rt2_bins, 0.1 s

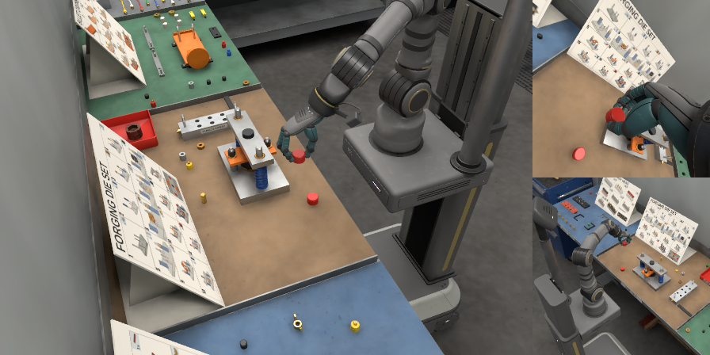R 418 161 193, -1 0 -100, 97 -24 -1, 20, tips 13 22 104, 20 56 105, 5 55 105. Base. Camera 691 847 825, -20 -70 -69, -94 33 -5

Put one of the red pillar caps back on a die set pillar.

0 138 110 127 128 128 128 238 128 128 128 128 128 128 128 128 128 128 128 128
